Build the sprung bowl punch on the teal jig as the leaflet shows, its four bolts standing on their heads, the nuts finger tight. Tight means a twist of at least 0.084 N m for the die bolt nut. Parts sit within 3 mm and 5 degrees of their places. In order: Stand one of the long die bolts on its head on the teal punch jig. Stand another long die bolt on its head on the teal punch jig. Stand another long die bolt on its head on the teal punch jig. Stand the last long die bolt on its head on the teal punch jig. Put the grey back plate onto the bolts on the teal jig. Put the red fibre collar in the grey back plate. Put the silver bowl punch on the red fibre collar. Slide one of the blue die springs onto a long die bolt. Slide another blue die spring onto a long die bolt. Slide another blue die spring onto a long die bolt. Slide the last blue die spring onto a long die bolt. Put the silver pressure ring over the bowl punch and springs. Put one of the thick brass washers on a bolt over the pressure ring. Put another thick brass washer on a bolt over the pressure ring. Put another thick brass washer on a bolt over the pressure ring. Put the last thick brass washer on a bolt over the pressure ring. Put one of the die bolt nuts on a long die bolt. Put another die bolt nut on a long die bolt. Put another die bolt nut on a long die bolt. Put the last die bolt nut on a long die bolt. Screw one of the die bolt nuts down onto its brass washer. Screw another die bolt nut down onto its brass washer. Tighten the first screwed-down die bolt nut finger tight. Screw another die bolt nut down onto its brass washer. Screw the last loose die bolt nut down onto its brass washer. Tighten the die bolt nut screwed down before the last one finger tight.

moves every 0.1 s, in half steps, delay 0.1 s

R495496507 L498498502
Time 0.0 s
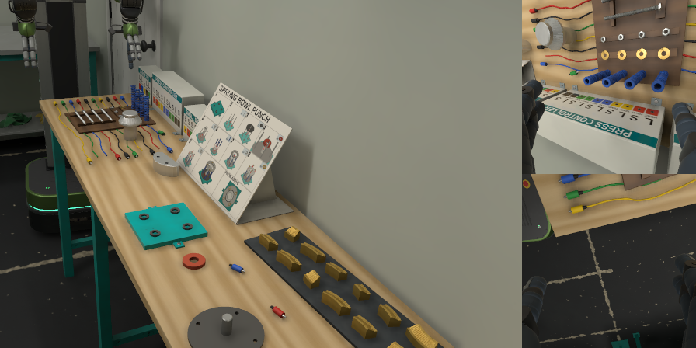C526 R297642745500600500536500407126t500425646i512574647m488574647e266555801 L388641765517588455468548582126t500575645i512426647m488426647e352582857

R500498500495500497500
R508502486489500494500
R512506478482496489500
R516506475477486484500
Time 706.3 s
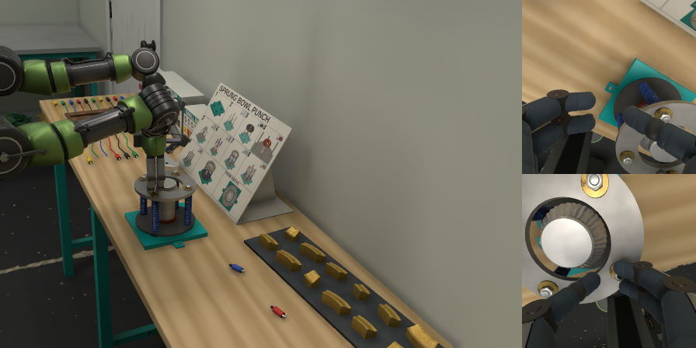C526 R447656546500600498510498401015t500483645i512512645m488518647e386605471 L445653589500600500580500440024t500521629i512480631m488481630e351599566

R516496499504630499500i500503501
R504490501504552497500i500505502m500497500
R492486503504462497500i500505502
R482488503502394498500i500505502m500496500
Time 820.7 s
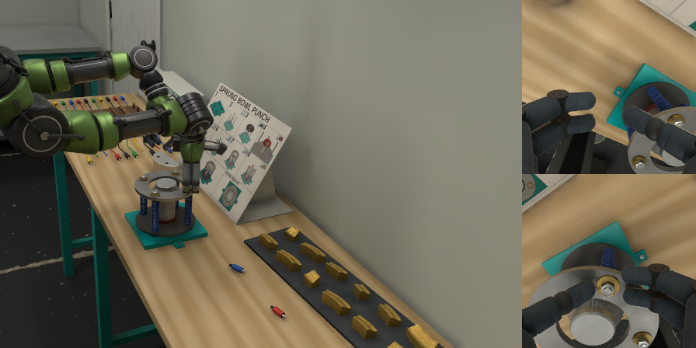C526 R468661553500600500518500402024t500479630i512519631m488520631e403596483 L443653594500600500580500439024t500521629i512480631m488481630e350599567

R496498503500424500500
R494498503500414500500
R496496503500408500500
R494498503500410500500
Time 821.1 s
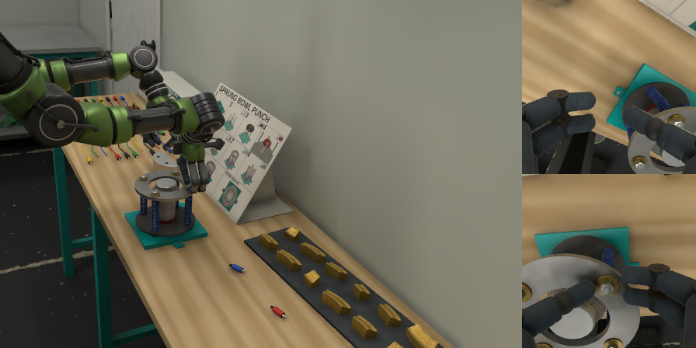C526 R468661554501600500562499421024t500479630i512519631m488520631e411590488 L443653594500600500580500439024t500521629i512480631m488481630e350599567

R494496503500416502500
R494498503500426502500
R496496503500440500500
R496496501500452500500
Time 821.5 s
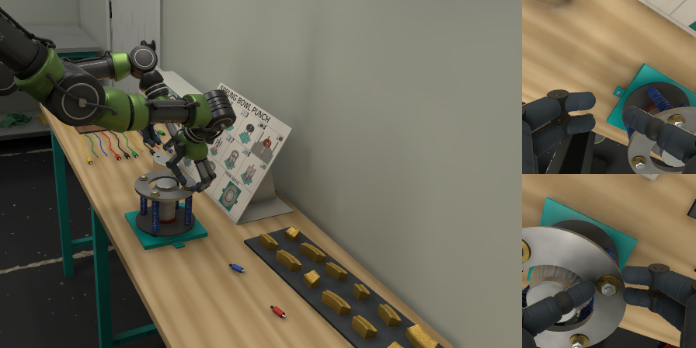C526 R468661555500600500590500457024t500479630i512519631m488520631e418582495 L443653594500600500580500439024t500521629i512480631m488481630e350599567

R496496499500464500500
R498496498500474500500
hold
R498498498500494500500
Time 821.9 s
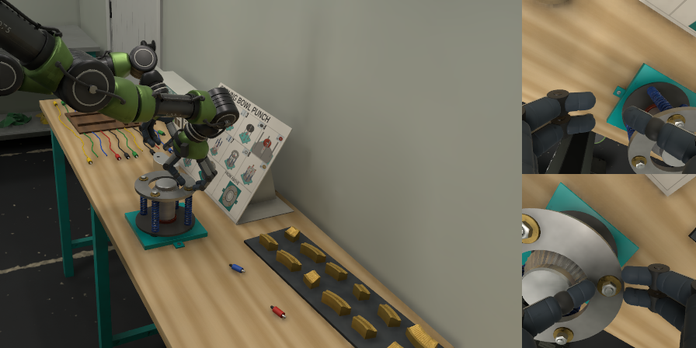C526 R468661555500600500596500473024t500479630i512519631m488520631e420578498 L443653594500600500580500439024t500521629i512480631m488481630e350599567

hold
hold
hold
Rt500505500i500495500m500494500
hold
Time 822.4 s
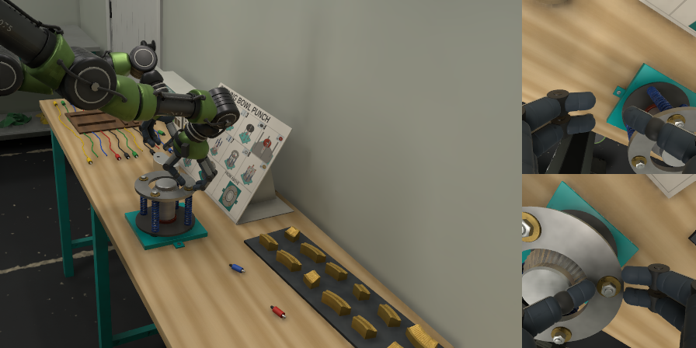C526 R468661555500600500597500474022t500480630i512519631m488519631e421577498 L443653594500600500580500439024t500521629i512480631m488481630e350599567

Rt500505500i500495500
Rt500505500i500495500m500494500
Rt500505500i500495500m500494500
Rt500505500i500495500m500494500
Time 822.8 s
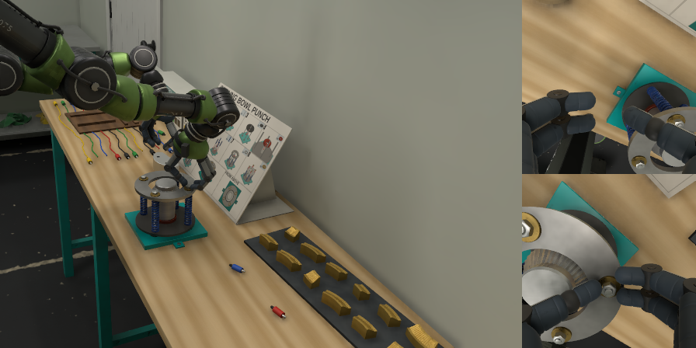C526 R468661555500600500597500474010t500486630i512512631m488512631e421577498 L443653594500600500580500439024t500521629i512480631m488481630e350599567

Rt500500499i500495500m500499499
Ri500495500
Ri500495500
Rt500505497i500498498m500496498
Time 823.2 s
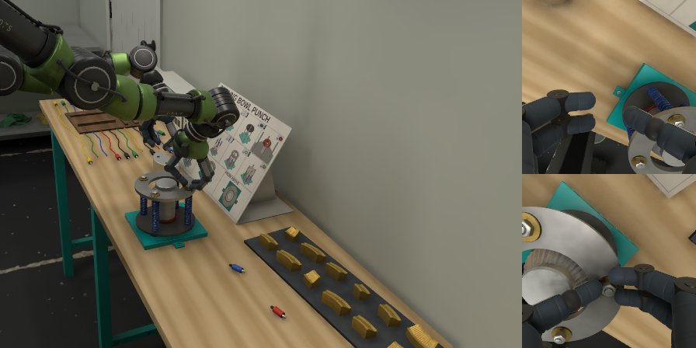C526 R468661555500600500597500474007t500485630i512507631m488511631e421577498 L443653594500600500580500439024t500521629i512480631m488481630e350599567

Rt500512493i500495496m500491496
Rt500518488i500491493m500486493
Rt500519486i500491493m500485491
Rt500518487i500494496m500484490
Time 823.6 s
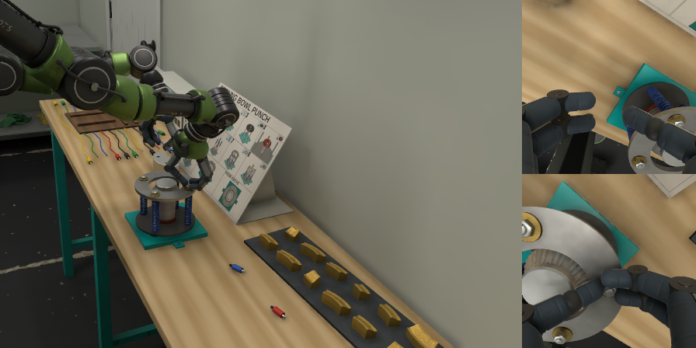C526 R467661555500600500597500474000t500491627i512500625m488512631e421577498 L442653594500600500580500439024t500521629i512480631m488481630e350599567

Rt500514491i500496498m500482489
hold
Ri500496498
hold
R499498496500506500500
R501498496500540500500
R503498493500580500500
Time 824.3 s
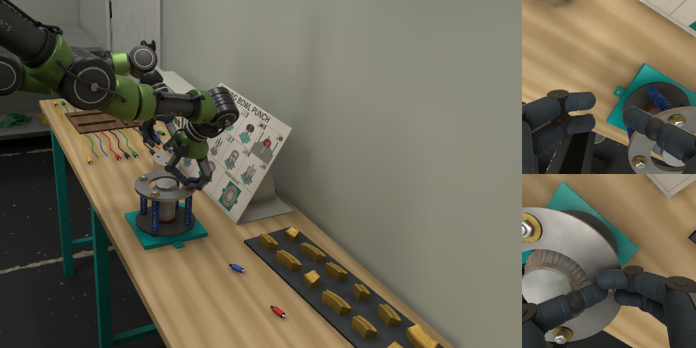C526 R468661555500600500595500468000t500491627i512499626m488512632e420579497 L443653594500600500580500439024t500521629i512480631m488481630e350599567

R503500491500610500500t500514492m500481488
R502500489500622500500
R502500489500626500500
R500500490502626500500
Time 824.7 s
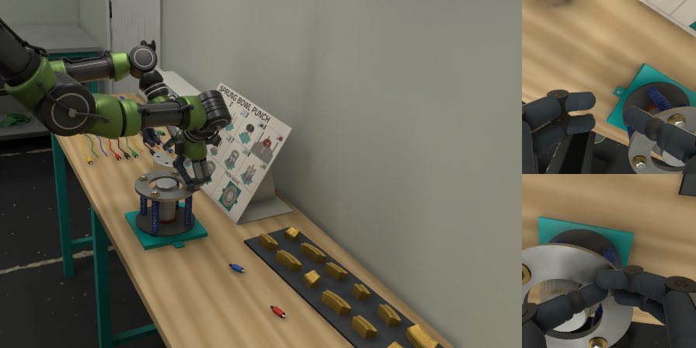C526 R468661554501600499556499417000t500490628i512499626m488512632e410590488 L442653594500600500580500439024t500521629i512480631m488481630e350599567

R500502490502626500500i500495497m500480486
R498502488502626500500
R498502488502628500500
R498502490502620498500
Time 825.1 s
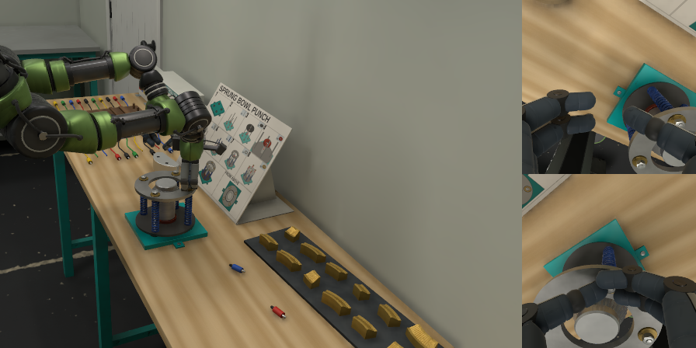C526 R468661553499600499486499401000t500490628i512498626m488511632e399598481 L442653594500600500580500439024t500521629i512480631m488481630e350599568

R501502492502586498500
hold
hold
hold
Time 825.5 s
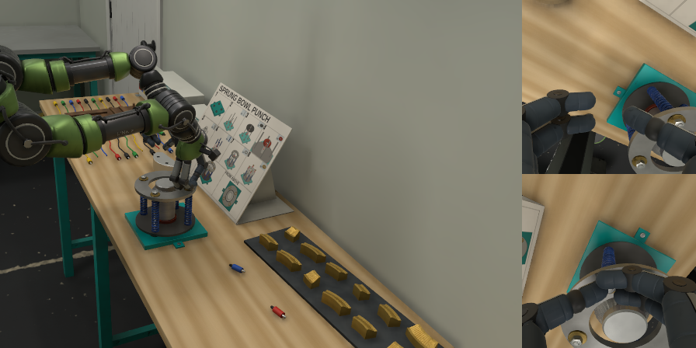C526 R468660553500600500451500413000t500490628i512498626m488511632e395600479 L443653594500600500580500439024t500521629i512480631m488481630e350599568

hold
Rt500511494i500497498m500484490
Rt500504498i500499499m500494497
Rt500499500i500501500m500501500
Rt500498500i500502500m500502500
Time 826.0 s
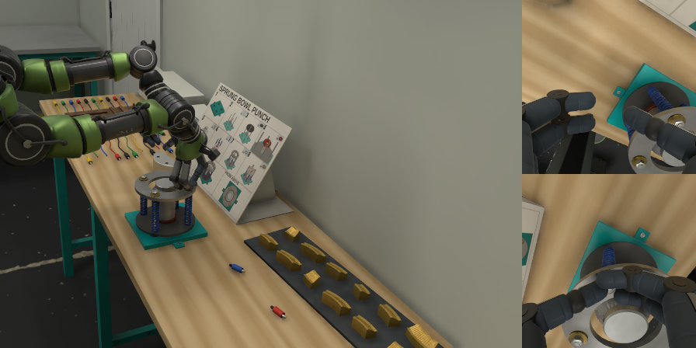C526 R468660553500600500451500413000t500490628i512499626m488511632e395600479 L443653594500600500580500439024t500521629i512480631m488481630e350599568

Rt500496500i500503500m500504500
Rt500495500i500504500m500505500
Rt500487501i500517502m500509499
Rt500488501i500517503m500506499
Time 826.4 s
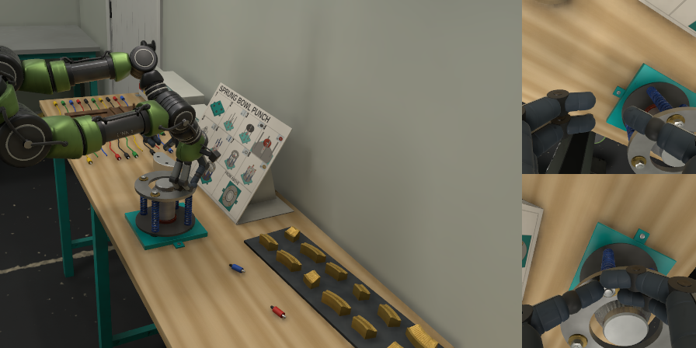C526 R468661552500600500450500413010t500484628i512505627m488517632e395600479 L443653594500600500580500439024t500521629i512480631m488481630e350599567

Rt500494501i500514503
Rt500500501i500508503
R498498498
Ri500502501
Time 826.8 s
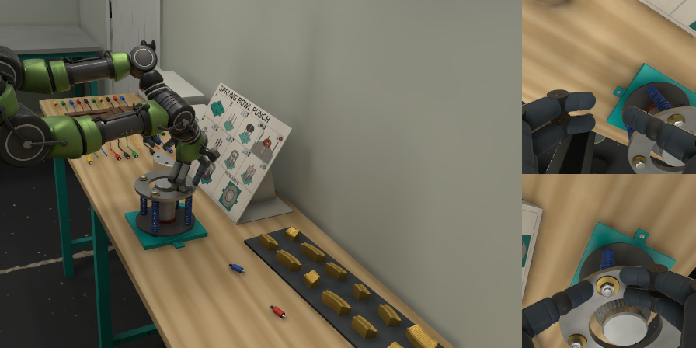C526 R468661552500600500450500413025t500478630i512519631m488520631e395600479 L443653594500600500580500439024t500521629i512480631m488481630e350599567

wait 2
R498498498500492500500
R498498498500482500500
R498498500500468500500
R500498502500456500500
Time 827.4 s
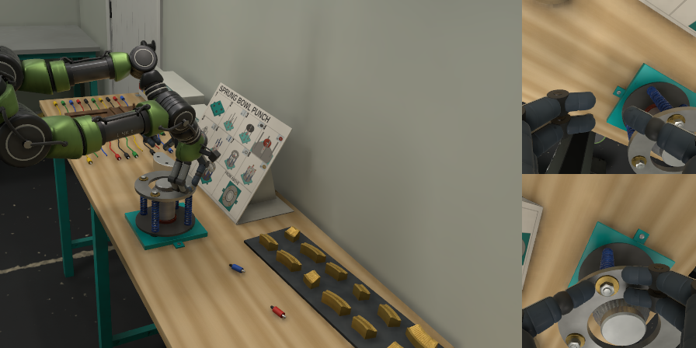C526 R468661552500600499456500410025t500479630i512520631m488520631e395600479 L443653594500600500580500439024t500521629i512480631m488481630e350599567

R498498502500442500500
R501498504500428500500
R498498502500416500500
R499498504500410500500
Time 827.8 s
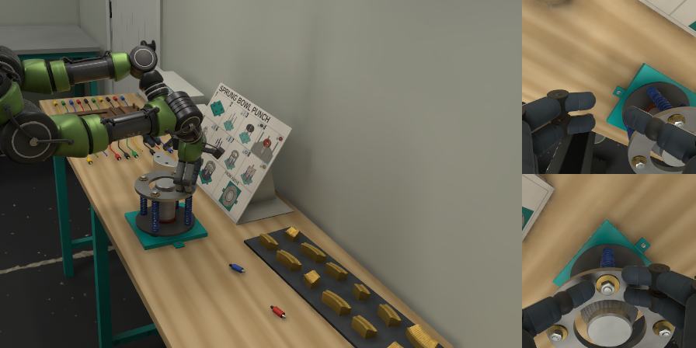C526 R468661553500600499489499401025t500479630i512520631m488520631e400598481 L443653594500600500580500439024t500521629i512480631m488481630e350599567

R499498504502412500500
R501498504502418502500
R498498502500430502500
R498496502500444502500
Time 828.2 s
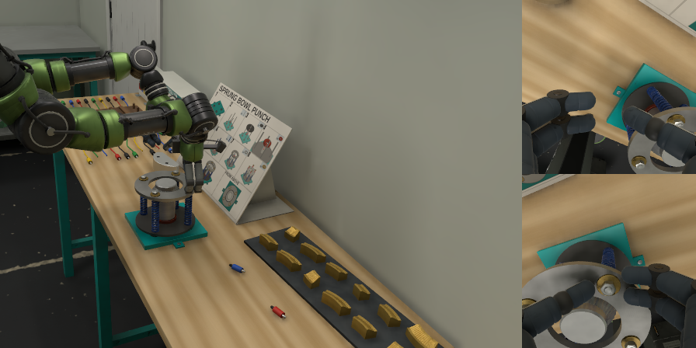C526 R468661554500600500539500408025t500479630i512520631m488520631e408593485 L443653594500600500580500439024t500521629i512480631m488481630e350599567

R498498500500460500500
R498498500500472500500
R498498498500484500500
hold
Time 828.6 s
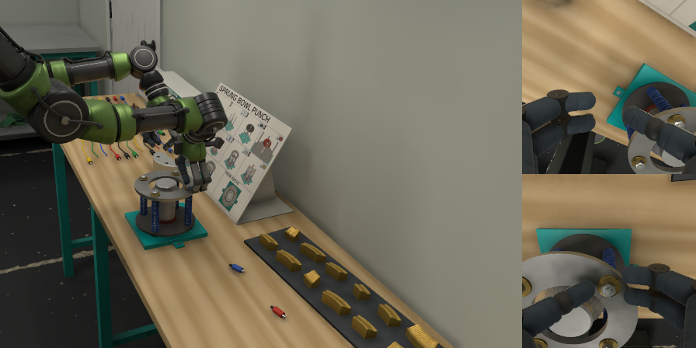C526 R468661554500600500560500420025t500479630i512520631m488520631e411590488 L443653594500600500580500439024t500521629i512480631m488481630e350599567

hold
hold
Rt500504500i500496500m500495500
Rt500505500i500495500
Rt500505500i500495500m500494500
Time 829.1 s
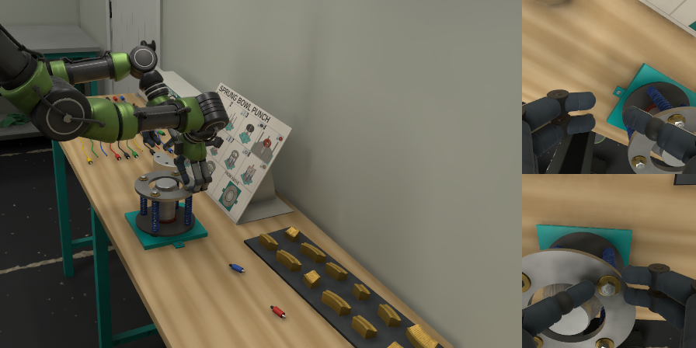C526 R468661554500600500561500421021t500480630i512518631m488518631e411590488 L443653594500600500580500439024t500521629i512480631m488481630e350599567

Rt500505500i500495500m500494500
Rt500505500i500495500m500494500
Rt500505500i500495500m500494500
Rt500500499i500495500m500494500
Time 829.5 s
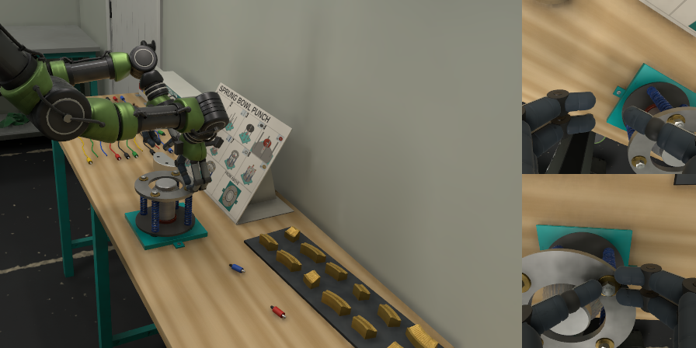C526 R468661554500600500561500421009t500486630i512512631m488512631e411590488 L443653594500600500580500439024t500521629i512480631m488481630e350599567

Rt500500499i500495500m500499499
Ri500495500
Rt500504498i500498499m500496498
Rt500511493i500494495m500490495
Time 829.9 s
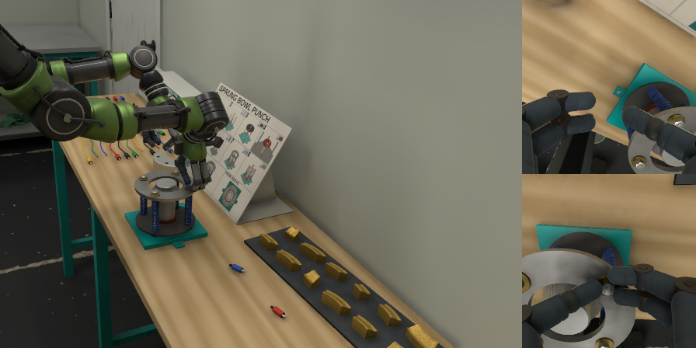C526 R468661554500600500561500421007t500485630i512506631m488511631e411590488 L443653594500600500580500439024t500521629i512480631m488481630e350599567

Rt500514491i500493494m500488494
Rt500508496i500497497m500491495
Rt500506497i500500501m500491495
hold
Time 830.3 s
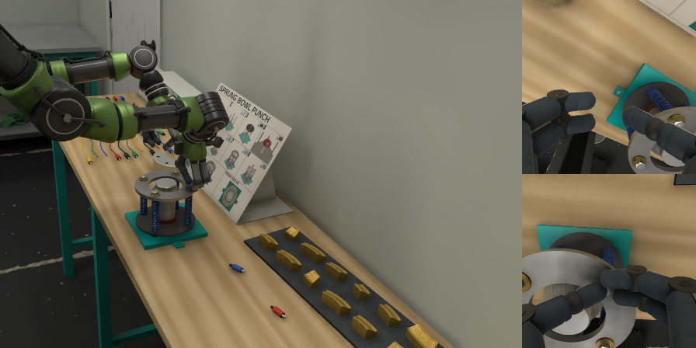C526 R468661554500600500561500421000t500490627i512502627m488510631e411590488 L443653594500600500580500439024t500521629i512480631m488481630e350599567

hold
R499500496500534500500m500490495
R499500494500568500500i500499499
R499500494500594500500t500507497
R499500494500596500500t500509495i500497498m500488493
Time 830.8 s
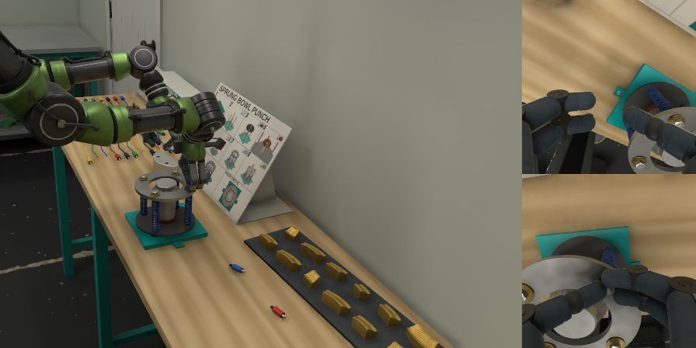C526 R468661554500600499536499407000t500489628i512502627m488511632e407594485 L443653594500600500580500439024t500521629i512480631m488481630e350599567

R499500494502570498500t500511493i500497498m500486491
R499500496502538498500i500497498m500485491
Rt500512492i500497498
Rm500485491
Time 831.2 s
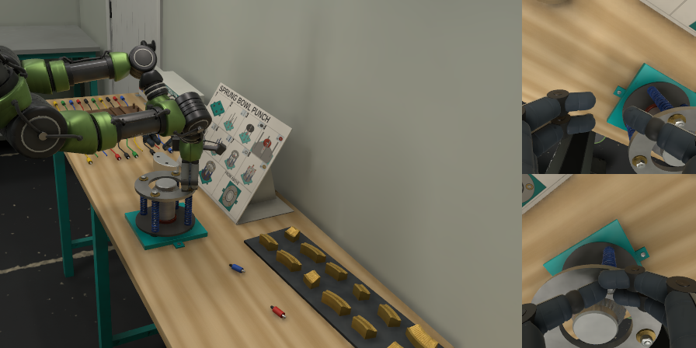C526 R468661554500600500506500400000t500490627i512500626m488511632e402597482 L442653594500600500580500439024t500521629i512480631m488481630e350599568

Rt500513492i500497499m500484491
Rt500513491i500497498m500484490
Rt500507496i500499499m500491496
Rt500499500i500501500m500499500
Rt500498500i500502500m500501500
Rt500497500i500503500m500503500
Rt500496500i500504500m500505500
